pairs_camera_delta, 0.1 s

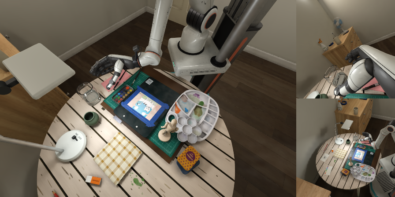R -245 -105 623, -64 76 -3, -73 -60 34, 118, tips 21 -3 177, 30 136 178, 6 136 178, -18 137 173, -39 137 151. Camera 596, 0 -50 -86

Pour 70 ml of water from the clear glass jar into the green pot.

position x=-2 y=+1 z=-1 thumb thumb_x=+0 thumb_y=+0 thumb_z=+0 index index_x=+0 index_y=+0 index_z=+1 middle middle_x=+0 middle_y=-1 middle_z=+0 ring ring_x=+0 ring_y=+0 ring_z=+0 little little_x=+0 little_y=+3 little_z=-1
